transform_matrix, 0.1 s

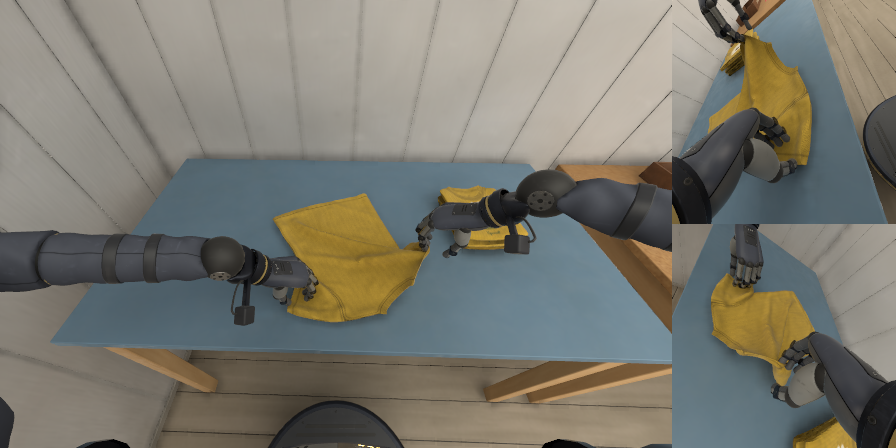R 461 -223 123, 0 0 -100, 50 87 0, 30, tips 15 24 125, 21 70 125, 4 70 125, -12 70 122, -28 72 109. L 391 90 25, 0 1 -100, -35 94 1, 28, tips 15 -26 125, 21 -68 125, 4 -68 125, -13 -69 121, -28 -71 109. Base. Head 0 48. Camera 129 0 573, 67 0 -74, 0 -100 0
right matrix: -0.868 0.496 0.003 0.461 0.496 0.868 -0.002 -0.223 -0.004 0.000 -1.000 0.123; gripper: 0.030; thumb: 0.015 0.024 0.125; index: 0.021 0.070 0.125; middle: 0.004 0.070 0.125; ring: -0.012 0.070 0.122; little: -0.028 0.072 0.109
left matrix: -0.938 -0.347 -0.004 0.391 -0.347 0.938 0.006 0.090 0.002 0.007 -1.000 0.025; gripper: 0.028; thumb: 0.015 -0.026 0.125; index: 0.021 -0.068 0.125; middle: 0.004 -0.068 0.125; ring: -0.013 -0.069 0.121; little: -0.028 -0.071 0.109
base: 0.000 0.000 0.000
head: 0.000 0.838

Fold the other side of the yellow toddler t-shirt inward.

right thumb: 0.015 0.024 0.124; index: 0.021 0.069 0.125; ring: -0.013 0.070 0.122; little: -0.028 0.071 0.110
left matrix: -0.938 -0.347 -0.004 0.391 -0.347 0.938 0.006 0.091 0.001 0.007 -1.000 0.022; thumb: 0.015 -0.025 0.125; middle: 0.004 -0.069 0.125
head: -0.001 0.837
